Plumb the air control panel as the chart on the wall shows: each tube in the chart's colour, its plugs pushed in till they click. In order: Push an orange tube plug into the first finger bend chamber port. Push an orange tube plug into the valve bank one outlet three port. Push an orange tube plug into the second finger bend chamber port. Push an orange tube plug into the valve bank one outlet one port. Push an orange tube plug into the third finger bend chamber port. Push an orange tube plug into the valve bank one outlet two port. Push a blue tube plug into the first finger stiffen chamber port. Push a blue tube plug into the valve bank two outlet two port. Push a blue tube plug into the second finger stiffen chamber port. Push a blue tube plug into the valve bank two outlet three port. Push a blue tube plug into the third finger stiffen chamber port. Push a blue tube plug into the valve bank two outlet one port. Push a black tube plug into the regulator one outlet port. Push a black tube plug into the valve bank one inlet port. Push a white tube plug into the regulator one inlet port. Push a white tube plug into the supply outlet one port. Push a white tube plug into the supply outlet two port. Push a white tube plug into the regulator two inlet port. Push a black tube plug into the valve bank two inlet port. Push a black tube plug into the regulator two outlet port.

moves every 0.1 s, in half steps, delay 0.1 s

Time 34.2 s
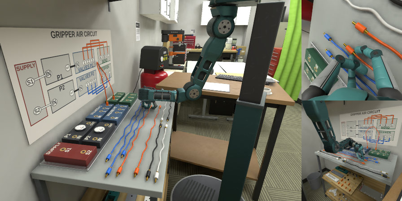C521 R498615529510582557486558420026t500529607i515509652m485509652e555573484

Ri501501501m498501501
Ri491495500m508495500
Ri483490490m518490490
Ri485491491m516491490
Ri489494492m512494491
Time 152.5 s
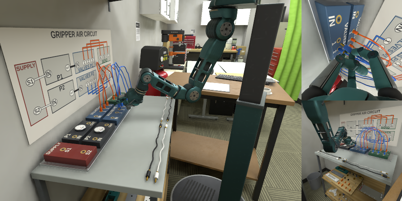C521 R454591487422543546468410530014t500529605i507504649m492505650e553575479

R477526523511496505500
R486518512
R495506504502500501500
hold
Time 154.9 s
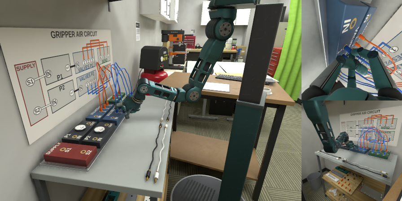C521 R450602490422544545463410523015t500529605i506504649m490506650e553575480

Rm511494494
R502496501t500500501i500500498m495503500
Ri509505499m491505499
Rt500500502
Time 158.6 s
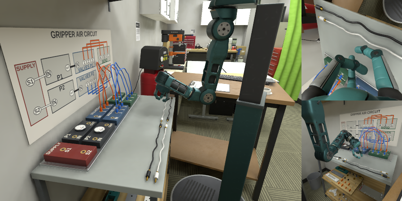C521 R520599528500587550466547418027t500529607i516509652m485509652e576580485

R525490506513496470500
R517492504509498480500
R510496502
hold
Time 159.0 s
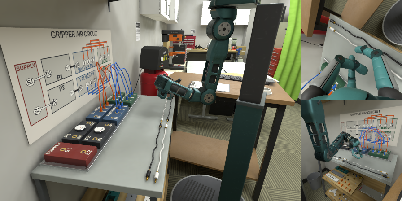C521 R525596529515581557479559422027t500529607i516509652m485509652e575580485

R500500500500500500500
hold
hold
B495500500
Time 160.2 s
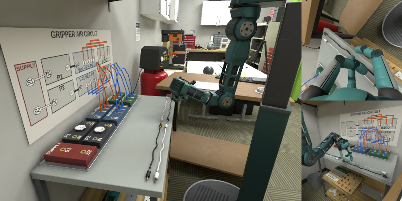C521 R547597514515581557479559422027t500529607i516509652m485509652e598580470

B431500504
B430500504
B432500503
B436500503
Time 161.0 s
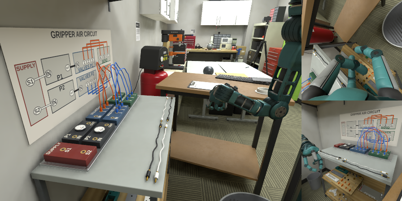C521 R594596481514581558481559422027t500529607i516509652m485509652e647580438

B475500501
B487500501
B497500502
B506500508
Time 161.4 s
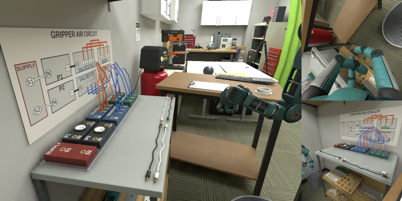C521 R602596476513581558481559422027t500529607i516509652m485509652e653580434

B514500518
B522500530
B529501541
B535501551
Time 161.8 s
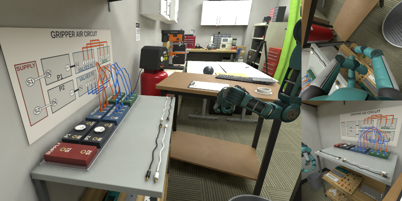C521 R594596475511581558485559421027t500529607i516509652m485509652e648580436

R496502499 B541502559
B546503566
R497500498501498498500 B550503573
B553504576
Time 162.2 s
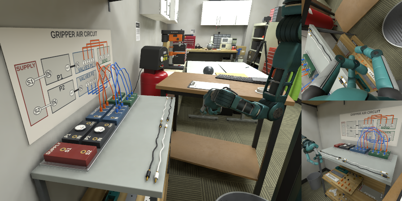C521 R572596469501581559498559419027t500529607i516509652m485509652e632580438

B555504580
B556504581
B557504581
B556504580
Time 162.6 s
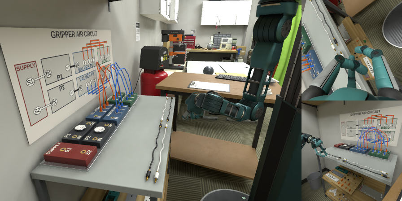C521 R540596451485580558520560422027t500529607i516509652m485509652e603580436

B554504577
B550504573
B547503567
B541503559
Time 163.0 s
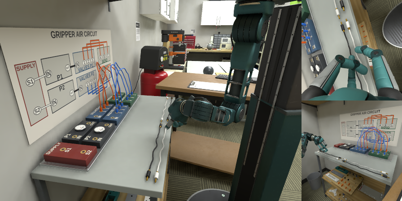C521 R520596432474580554535559428027t500529607i516509652m485509652e587580432

B536502551
B530502542
R503500502 B523501531
B515501521
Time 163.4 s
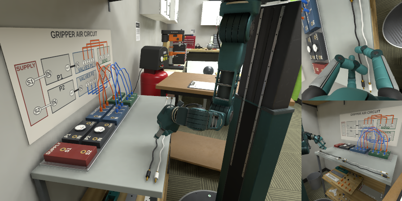C521 R507596414466580549546560434027t500529607i516509652m485509652e573580425

B507501510
R502498504
hold
R502498501
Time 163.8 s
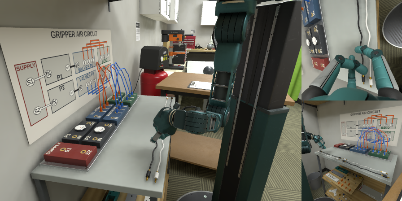C521 R504596410464580548549560436027t500529607i516509652m485509652e570580423

R500500500498502499500
hold
R498500499500500500500
hold
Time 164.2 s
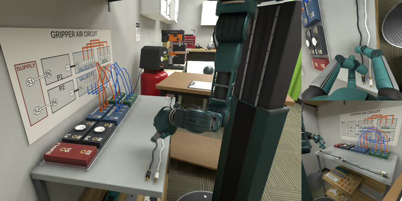C521 R504597410465581547548559435027t500529607i516509652m485509652e570580423

hold
hold
hold
R502502521500508500500 B500500500
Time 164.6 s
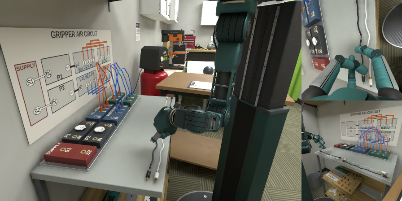C521 R504596410464581547549559436027t500529607i516509652m485509652e570580423

R506504548501518498500
R507504578501530496500
R510506597501536496500
R512506606502540497500
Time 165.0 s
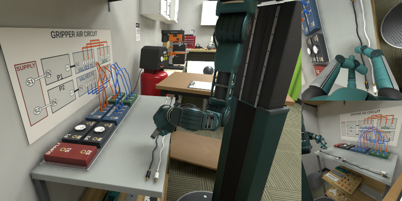C521 R505597422474581552539558429027t500529607i516509652m485509652e571580426

R512508608502542497500
R512510608503544495500
R513512607503542495500
R511518593502536497500
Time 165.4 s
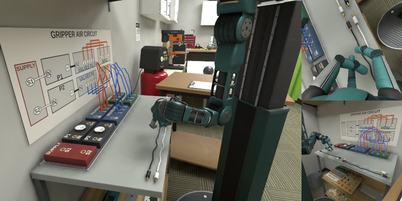C521 R508599445494581558518558421027t500529607i516509652m485509652e571580427

R509524577501528498500
R508528552501516498500
R505530528503508500500
R501520508502502501500
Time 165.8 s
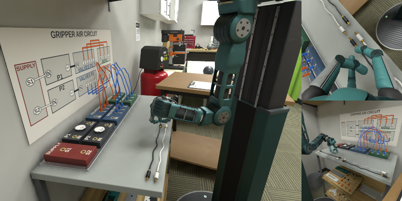C521 R511604459505581558505558419027t500529607i516509652m485509652e571580428

R500508500
hold
R500500500
R500502503500502500500
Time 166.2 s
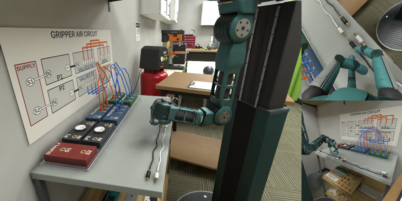C521 R511606459505581559505558419027t500529607i516509652m485509652e572580428

R499514512503510507500
R501528520504516512500
R502532518502512511500
R502530511
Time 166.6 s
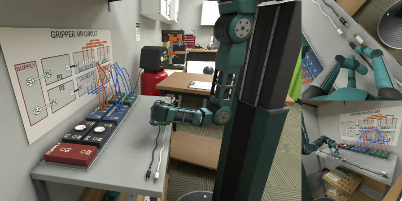C521 R511610462505580560496560420027t500529607i516509652m485509652e572580428

R502524504
R502520501
Ri500500501
R500506500
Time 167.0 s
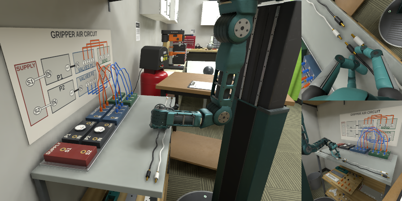C521 R511615463504580560494560420026t500529607i515508652m485509652e572580428

Ri502501503m499501502
Ri503502503
Ri502501503m500500503
Ri481489488m518490490
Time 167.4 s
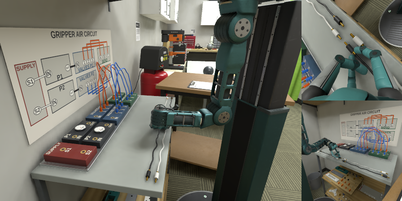C521 R511615463504580560494560420025t500529607i514508653m486508652e572580428

Rm518490488
Ri484491489
R499500502i487493492m513493491
hold
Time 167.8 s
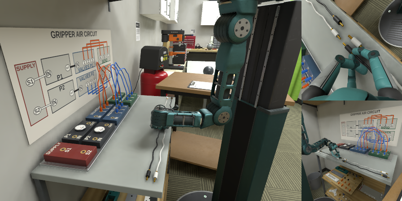C521 R511615463505580559494560420017t500529607i509505650m490506650e572580428

hold
Rt500500498
hold
hold
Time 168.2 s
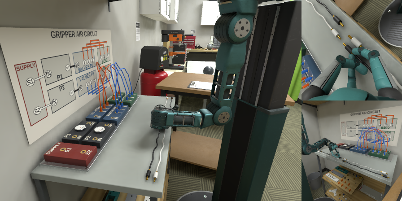C521 R511615463505580559494560420017t500529606i509505650m490506650e572580428

hold
hold
R500496500
R494476501498500503500
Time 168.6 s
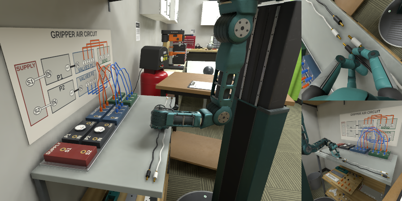C521 R511615463505580559494560420017t500529605i509505650m490506650e572580428

R487456501493500507500
R477446501480502518500
R470448501468502529500
R466460503463500535500
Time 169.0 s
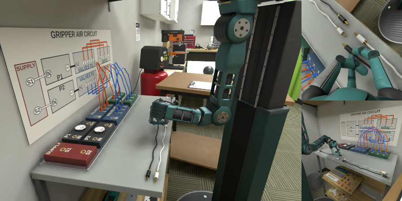C521 R508608463500584554490553416017t500529605i509505650m490506650e571580428

R464474502464498538500
R466482500464500538500
R465484498464500538500
R463486494462502537500
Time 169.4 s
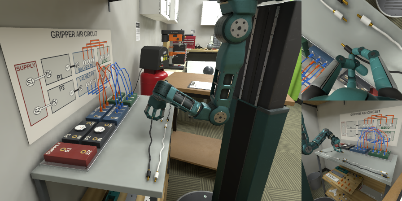C521 R500601463476593529480524405017t500529605i509505650m490506650e571580428

R462488491463502535500
R459488489463504535500
R456488486462506534500
R451488483460510533500
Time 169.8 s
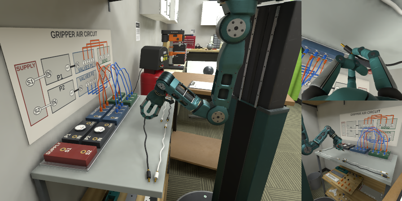C521 R490598460450586502476488404017t500529605i509505650m490506650e570580429

R448490481458512532500
R442492479458514532500
R437492478458516529500
R432492479459520527500
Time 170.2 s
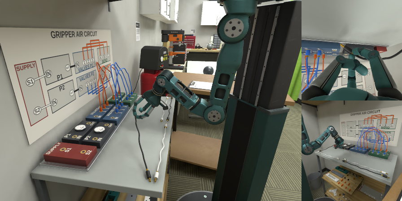C521 R480596455433572485474458413017t500529605i509505650m490506650e568580430

R424494479460524526500
R416496480462526522500
R408498485460528519500
R398502492460530511500
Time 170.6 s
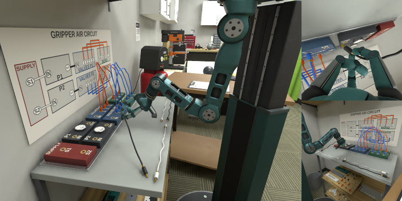C521 R461594450416551479471428437017t500529605i509505650m490506650e560579433

R390502504461532504500
R386498520460530494500
R388494534459526489500
R400492538464520485500
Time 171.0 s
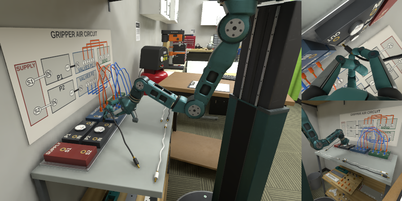C521 R437594452412545485462413469017t500529605i509505650m490506650e538572439

R415494534471516485500
R438502522484510489500
R459512510492506494500
R482512502497502498500
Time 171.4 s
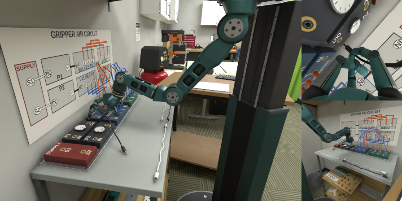C521 R421594458414550485452413488017t500529605i509505650m490506650e523561445

hold
hold
hold
R500500500
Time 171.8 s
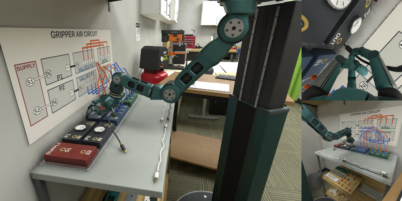C521 R420595458415550485451413490017t500529605i509505650m490506650e522561445

R498500499500500497500
R498498499497502490500
R498496499495504482500
R498496499496506478500
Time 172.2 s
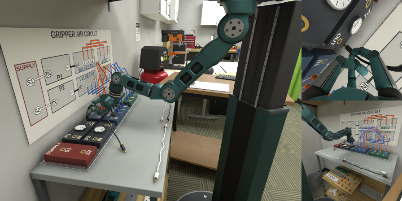C521 R420595458416552485449415491017t500529605i509505650m490506650e521560445

R498496499496506475500
R498496499494506477500
R497496500494506477500
R498498499497504483500
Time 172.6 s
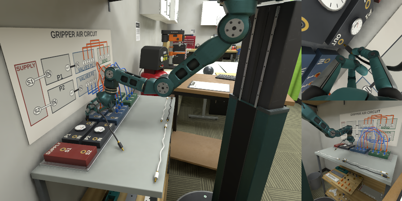C521 R419595458426566487434425497017t500529605i508505650m490506650e512551447

hold
hold
hold
hold
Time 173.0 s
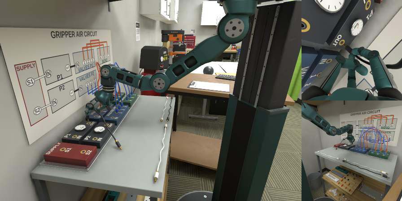C521 R419595458430570487430429498017t500529605i508505650m490506650e510549447

R499504502499502502500
R500510503498502503500
R502514501
R500512500
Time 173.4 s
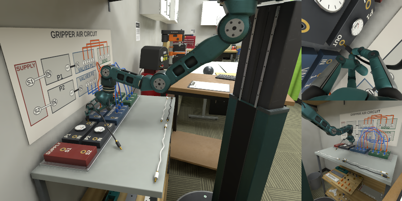C521 R419596458429569487430428499017t500529605i508505650m490506650e511550447

R501514498
R501514498
R500514500
R500514500
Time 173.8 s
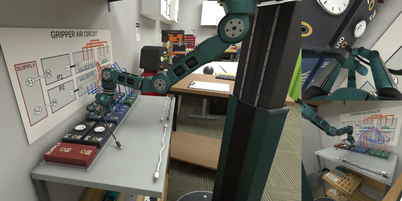C521 R419599458428569487431428499017t500529605i508505650m490506650e511550447

hold
hold
hold
hold
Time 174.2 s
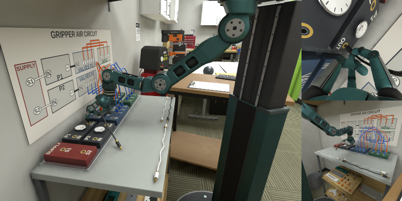C521 R419600458428568487431428499017t500529605i508505650m490506650e511550447

hold
hold
hold
R500510500
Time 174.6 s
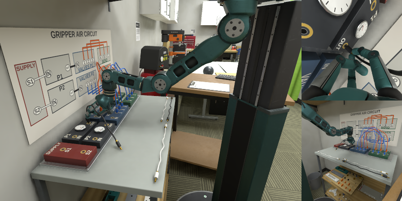C521 R419600458428568487431428499017t500529605i508505650m490506650e511550447

R500516500
R503524500
R503532500
R503536500
